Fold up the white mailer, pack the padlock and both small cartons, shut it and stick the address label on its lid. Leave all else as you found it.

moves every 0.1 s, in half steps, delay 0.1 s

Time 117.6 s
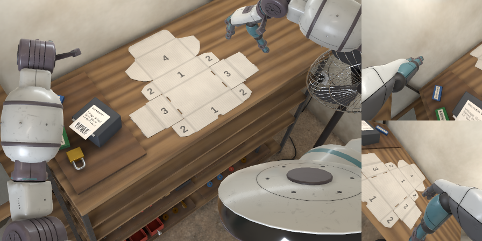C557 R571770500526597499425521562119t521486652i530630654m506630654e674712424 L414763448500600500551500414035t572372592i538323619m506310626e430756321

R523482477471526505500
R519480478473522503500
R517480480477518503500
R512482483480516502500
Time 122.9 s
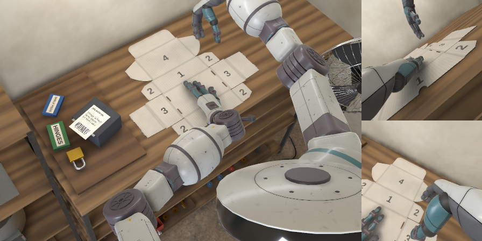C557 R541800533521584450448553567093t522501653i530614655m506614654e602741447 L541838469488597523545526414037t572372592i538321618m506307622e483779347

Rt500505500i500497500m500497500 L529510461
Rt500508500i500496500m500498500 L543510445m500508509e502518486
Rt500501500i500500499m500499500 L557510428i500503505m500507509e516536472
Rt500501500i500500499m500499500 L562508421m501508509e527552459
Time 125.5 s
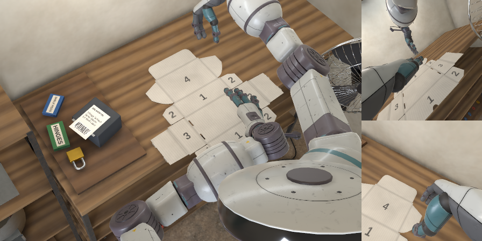C557 R542800533521584450448553567075t522511653i530606654m506606655e602741447 L570810440492597523533524409035t572372592i538323620m506311626e487786342

hold
hold
Li500502502m500501502
Lt500506508i501509510m500524519
Lt496515516i502524521m500593527
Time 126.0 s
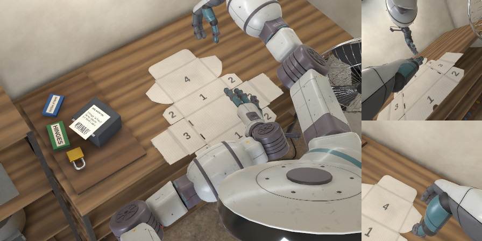C557 R541801533521584450448553567075t522511653i530606654m506606655e602741447 L570810440492597523533524409034t572372593i538324621m506312628e487786341

Lt486523520i502530523m501631481
Lt473524516i502522515m501602435
Lt479516508i501512507m501542436
Lt488507503i500511505
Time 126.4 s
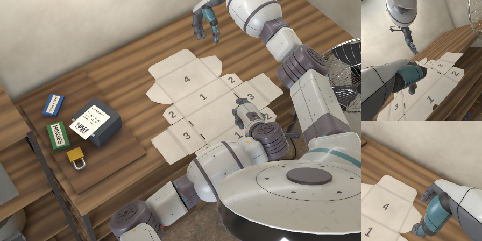C557 R541801533521584450448553567075t522511653i530606654m506606654e602741447 L570810440492597523533524409000t556395614i540353645m507446615e487786341

Lt497504501m500501491
Lt500503502m500499493
R504512498 L495504487500502500500t500502501
R508534497500502500500 L490510467498508500500t500501500
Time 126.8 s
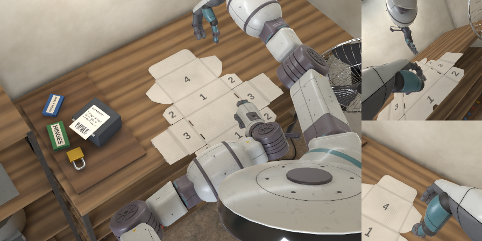C557 R541801533521584450448553567075t522511653i530606654m506606655e602741447 L570810440492597523533524409000t544404618i540364650m507451581e487786341

R513550494e515518494 L482522445496514500500e450512466
R511554491e517518494 L477534437496520500500
R509548491e515518492 L477552443496522500500
R507540491 L481572457496522500500
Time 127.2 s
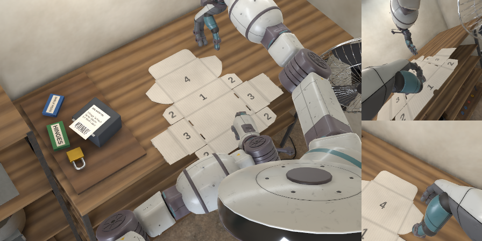C557 R544810531521584450448553567075t522511653i530606654m506606655e604744446 L567815429494597522523523405000t544404617i540364650m507450580e478788335

R507528495 L487574474496518500500
R506520497 L493560489498512498500
R504512498 L498540498e492504487
L500528500
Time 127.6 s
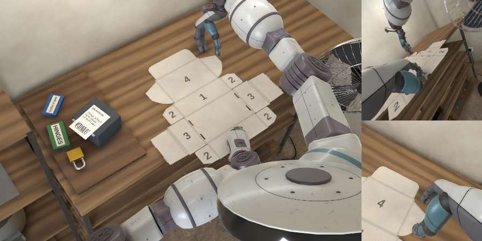C557 R545816530521584450448553567075t522511653i530606654m506606655e605747444 L565828424497598521512521403000t544404617i540364650m507450580e470791327

L500520500
L500514500
L500508500
hold
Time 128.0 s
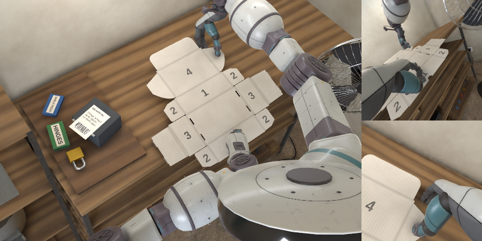C557 R545816530521584450448553567075t522511653i530606654m506606654e605748444 L565831424498598522512522403000t544404617i540363649m507450580e470792325

R500502500
Rt499499500 Li500502501
hold
R507498489
R520496466 Li500502501
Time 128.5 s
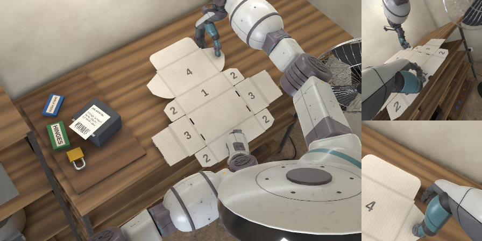C557 R545816530521584450448553567075t521510653i530606654m506606654e605748444 L565831424498598522512522403000t544404617i540363649m507450580e470792325

R530494453 Li499503501
R530494455
R520494468 L500492502
R510498481 L498478504500498502500i500501500
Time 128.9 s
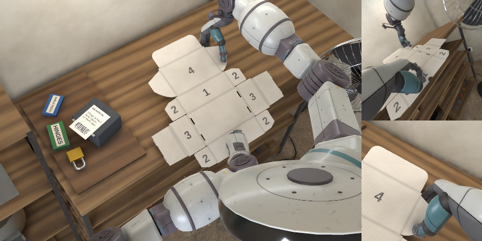C557 R550815521521584451448552568075t521510653i530606654m506606655e619750441 L565831424498598521512522403000t544404617i540365650m507450580e470792325

L494464515504492502500
R500500498 L490458533510482503500e521494523
L487468559516472504500i500498500e537498529
L480490584518464504500e556500535
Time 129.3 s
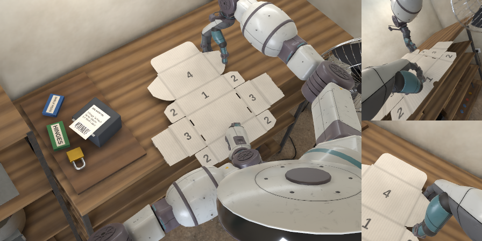C557 R551815520521584450448553567076t521510653i530606654m506606655e622751440 L563824429495597525520526406000t544404617i540366650m507450580e472791328

L475518588514468504500e555502529
L473538569510482503500e532502516
L477544540e512502503
L486536514
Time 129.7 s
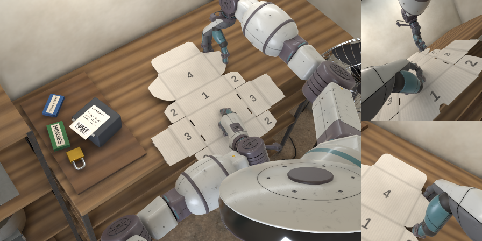C557 R551815520521584450448553567076t521510653i530606654m506606655e622751440 L558828444487594531536534413000t544404617i540364650m507450580e481791333

R500488496 L494522503i501500499
R503472492i500499501 L496518502
R508452487 Li500503501
R512436481500500500500i501496501
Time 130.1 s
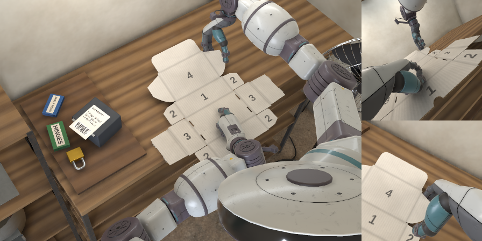C557 R551811519521584450448553568077t521510653i529609654m506606655e623750440 L557831445487593534535536414000t544404617i540361648m507450580e482792332

R520426472i501495500
R529418461i501494500 Li500505502
R539418448
R548424437t500501500i500495500e589456483 Li500506503
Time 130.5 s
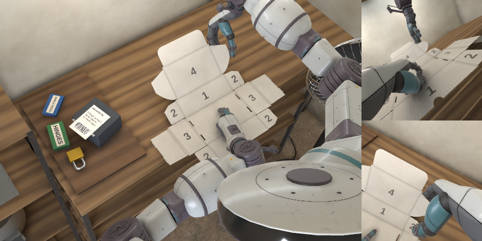C557 R556795512521585451449552568076t521510653i530607655m506606655e633745439 L557831445487593535535537414000t544404617i540361648m507450580e481792332

R555436430 Lt500501501
R562452423 Li499506503
R566468417 Li499507502
R571482414 Li499506502
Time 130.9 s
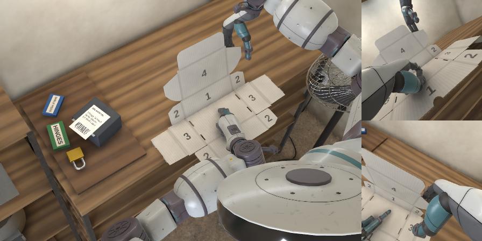C557 R567783497521585451448552568074t521510653i530605654m506606655e653736434 L557831446487593535535537414000t544404617i540362649m507450580e481792332

R571500412 Li499507502
R569518412i500499501 Lt500502501
R567536415
R564552423 Li499508503
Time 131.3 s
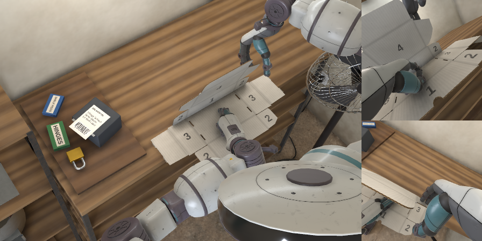C557 R579783481521585451448552568074t521510653i530603655m506606654e674716424 L557831446488593535535537414000t544404617i540362649m507450580e481792332

R557564432i500501500
R547572445e515424478
R526544471i500502499e507470489 Li499508503
R499492508m500501500 Lt500501502i499509504
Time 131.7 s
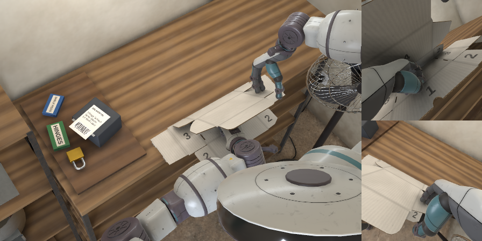C557 R590794466521584451448553567074t521510653i530604655m506605654e681692417 L557830446488593534535537414000t544404616i540362649m507450580e481792332

R473450541i500501500
R452440561 Lt500501502i499509503
R442446576 Li499509503
R441462587 L498514500
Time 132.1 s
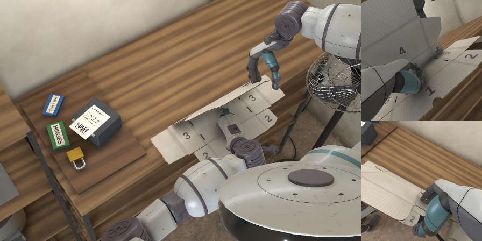C557 R585786473520584450448552568075t521510653i530606655m506606654e680698419 L557830446487593535535537414000t544404617i540363649m507450580e482792332

R458480598 Li499510503
R483490607
R503504609
R510522602 Li498511504
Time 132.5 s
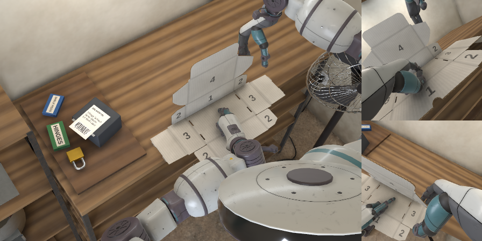C557 R579782493520584450448553567075t521510653i530606655m506606654e668725427 L557830446487593535535537414000t544404617i540363649m507450580e482792332

R508540584
R506552565
R503546543 Lt501501501
R502526520
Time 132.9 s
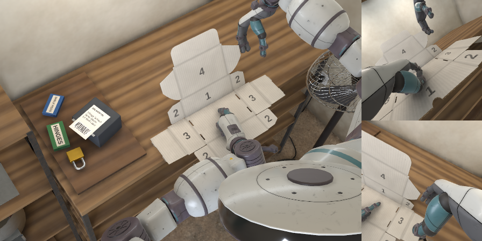C557 R580790508520584449448553567075t521510653i530606655m506606654e656736432 L557830446487593535535537414000t544404617i540363649m507450580e482792332

R501508508 Li499512504
hold
hold
Lt500501500
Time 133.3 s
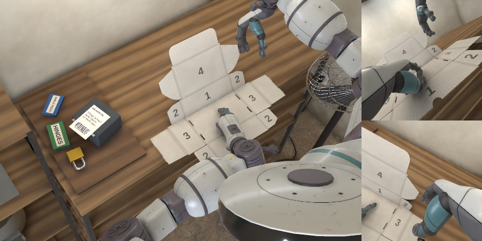C557 R580792510521584450448553567075t521510653i530606655m506606654e654737433 L557830446487593535535537414000t545404617i540363649m507450580e481792332

hold
hold
Li498512503
Lt500500501
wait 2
R500500502e503486504 Li499513504
Re507472507 Lt499500501
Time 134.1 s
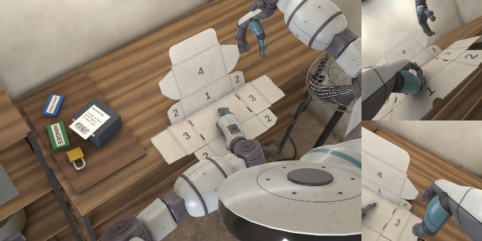C557 R580792510521584450448553568075t521510653i530606655m506606654e654737433 L557830446487593535535537414000t545404617i540363649m507450580e482792332

R500500502e509464507
Re509464505
Re507466505 Lt500501500i498513505
Re508468503
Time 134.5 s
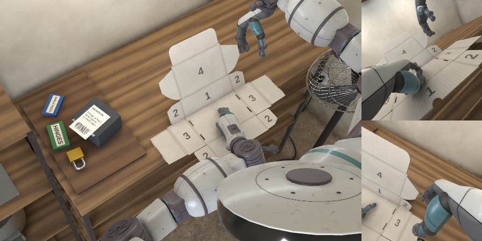C557 R580792510521584450448553567075t521510653i530606655m506606654e655731434 L557830446487593535535537414000t544404618i540364649m507450580e481792332

Re506470503
Re506470503
Li499513504
Lt500499500
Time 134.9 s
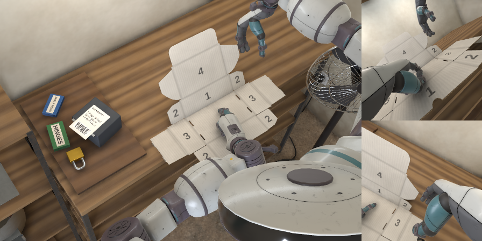C557 R580792510521584450448553567075t521510653i530606655m506606654e656725435 L557830446487593535535537414000t544405617i540364650m507450580e482792332

R500502502
hold
Li499512503
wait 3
R506528499501506506500
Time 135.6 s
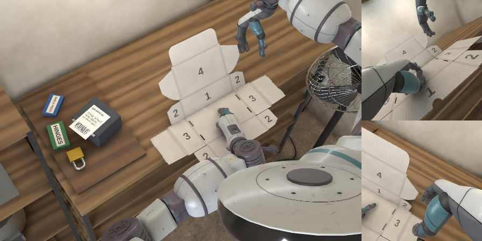C557 R580792510521584450448553567075t521510653i530606655m506606654e657724435 L557830446487593535535537414000t544404617i540365650m507450580e481792332

R513558494503512512500 Li499511504
R520584488500518516500
R520590484498520518500
R509586475494524515500e528498481
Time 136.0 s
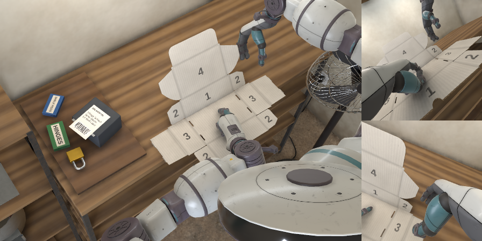C557 R582803508510586449450548572075t521510653i530606655m506606654e661725432 L557830446487593535535537414000t544404617i540364650m507450580e481792332

R492572463489526511500e520498486 Li499511503
R468552450485522506500
R457534442485518504500
R482504451
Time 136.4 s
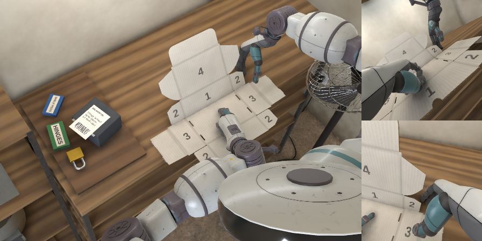C557 R578816499495581442459551575075t521510653i530606655m506605654e665725429 L557830446487593535535537414000t544404617i540364650m507450580e481792332

R517484460 Li499510503
R529472461501496494500
R517468458506492487500
R496474451508488481500
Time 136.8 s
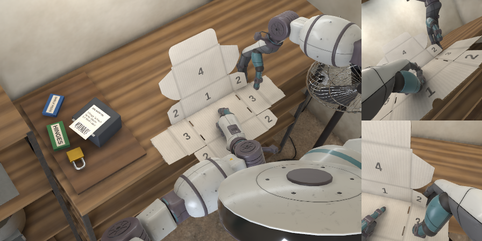C557 R580812490496581442461552576076t521510653i530607655m506606654e670720427 L557830446487593535535537414000t544404617i540364649m507450580e481792332

R482480451508486481500 Li500510504
R469486456506488485500i500497500
R466494466503492490500
R466500478 Li500509503
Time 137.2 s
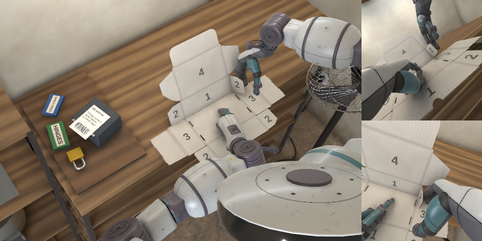C557 R577808481510584447461552576076t521510653i529607655m506606654e672717426 L557830445487593535535537414000t544404617i540364650m507450580e481792332

R477506493i501498500
R511510526495504505500i501498500
R548512556492508513500
R560504552502510516500 L492514501490508499500
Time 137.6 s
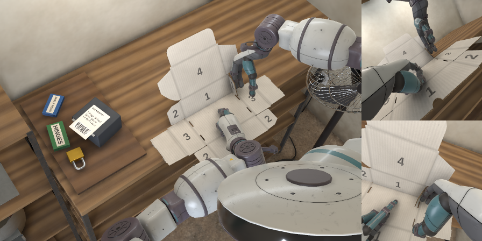C557 R575809482509584446461553576074t521511653i530604655m506606654e670719427 L557830446487593535535537414000t544404617i540364650m507450580e481792332

R549492526516510516500i500501500 L484514500486520496500
R539474493535508506500 L472512499485536492500e423470489
R533464474549506498500 L462514499481550490500e399454488
R529462461553502494500 L458514501479556489500i502508503e392440491
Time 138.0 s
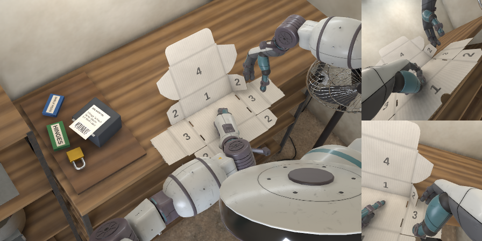C557 R585806486499591459462538585075t521511653i530605655m506606654e678708421 L554830445495594534521534409000t544404617i539364650m507450580e474790330

R527470459551502496500 L459514503479554489500e402430498
R527482459545500497500e534430454 L465514506479548489500i501510503e416424510
R525494459540498501500e529454457 L471514509481544492500i501510503e431420522
R523500460538498503500e527472461 L475514509483540494500i500511503e444416531
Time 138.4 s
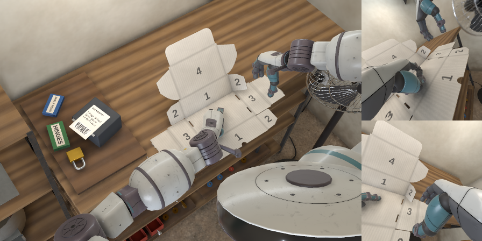C557 R589801480501599489464511593075t521511653i530605655m506606654e687689411 L548829446510596527493528404000t544404617i541362649m507450580e454778329

R523504459538498505500 L479514509482536496500i500512504
R522508454536496504500 L480514512482534496500i500513504
R522516450535496506500 L482514512484534498500
R520516452534496506500 L484514512484530500500i500514505
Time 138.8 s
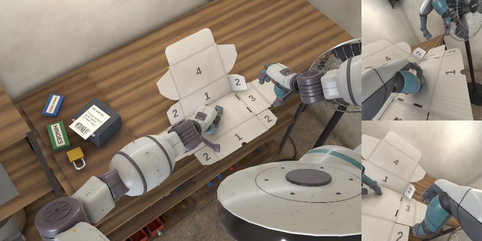C557 R594801470498598518461483591075t521511653i530605655m506606654e692684403 L544829448521596518468524408000t544404617i541362648m507450580e445763333

R517518456529494508500 L485514510484528502500i499514505
R515518460527494509500 L485514510484526502500e504394563
R517520460527494509500 L485514510486526502500e513414556
R513520459525492511500 L484514512485526504500i499514505e521452541
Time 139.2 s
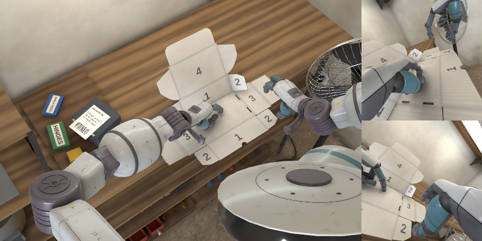C557 R598804461491592538460462583075t521511653i530605655m506606654e695685399 L541828450525596509452521415000t544404617i541363649m507450580e442745343

R509522461523488513500 L486514514485526504500i498514505e526502521
R507526461520484517500 L488514515485528504500e531540508
R499528460520476519500 L486516512485528504500i496513504
R487526460519464523500 L486516514485528506500
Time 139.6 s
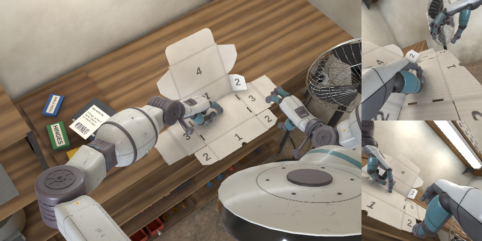C557 R599808452478583550458445572075t521511653i530605655m506606654e695689400 L538828453527596500438518424000t544404617i542364650m507450580e445744346

R473532458517456522500 L490514515487526506500
R463540457516454520500 L492514513489522507500i496514504
R454556468512464514500 L493516507491516507500i496513504e534512520
R447578486505480507500 Li495513504e525512511
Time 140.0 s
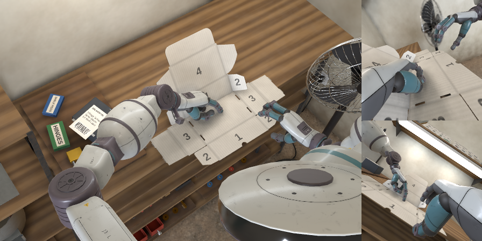C557 R593812444454573550450432554075t521511653i530605655m506606654e692696406 L537827456527596493427515433000t544404617i542364650m507450580e452751348

R444578509 L494518497493502507500
R448552532
R461518540 Li496512503
R478488530
